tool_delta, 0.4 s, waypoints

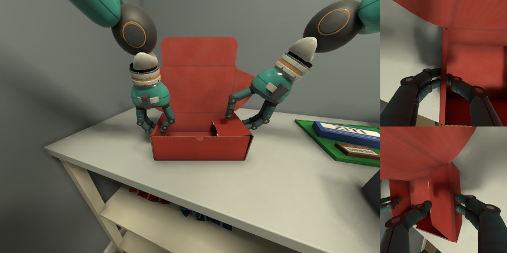R 140 153 336, -44 86 27, 89 46 -2, 44, tips 0 -31 145, 12 30 147, -12 31 146. L -94 184 333, 0 96 27, 100 0 -2, 3, tips 0 10 144, 12 -10 146, -12 -10 146. Base. Head 0 28. Camera 1067, 0 47 88, 100 0 0

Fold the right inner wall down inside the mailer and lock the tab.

R501500501500500500499t500500500i500500500m500497500 L498500506500499500497t500470480i500526486m500524487 B500500500
